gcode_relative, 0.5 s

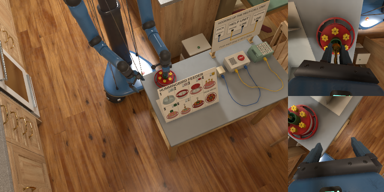R 526 3 104, 33 34 -88, 72 -69 0, 94. L 502 213 104, 0 1 -100, -98 22 0, 27. Base. Camera 1340 -151 1690, -41 9 -91, 35 93 -7

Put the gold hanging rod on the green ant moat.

T2 G91 G1 X0.7 Y-0.6 Z-12.9 A0.0 B0.0 C0.0 S0.0
